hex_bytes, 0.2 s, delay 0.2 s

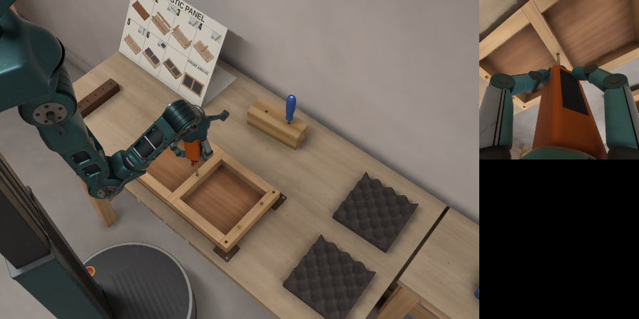R -127 1173 796, 0 100 -3, -20 -3 -98, 39, tips 0 -23 150, 25 15 152, -27 15 152. Base. Camera 1351, 0 84 55, 100 0 0

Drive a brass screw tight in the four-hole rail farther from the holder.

83E824762800800844D62800800800800800800800800800800800800
